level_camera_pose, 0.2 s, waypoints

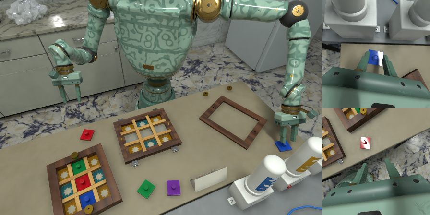R -391 628 613, 5 91 -42, -99 -2 -15, 50. L 546 708 462, 9 84 -54, -98 -1 -18, 38. Base. Camera 761, 1 74 67, 100 -1 0
R402657403505591458401498485050 L636677366509584446402499482038 B500500500

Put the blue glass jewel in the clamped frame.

R402657403505591459401499485050 L636681365
